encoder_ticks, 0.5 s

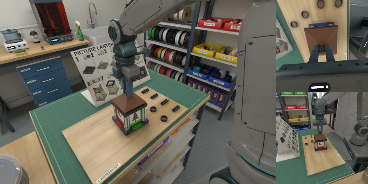R joints 5 11 18 108 -4 61 94, 484 84 175, 1 0 -100, -98 -18 -1, 19. Torso joints 434. Camera 49 236 492, 75 -34 -57, -43 -90 -2
2106,2171,2258,3278,2002,2746,3121,19,434

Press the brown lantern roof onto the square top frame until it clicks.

2105,2174,2257,3285,2001,2736,3122,0,434
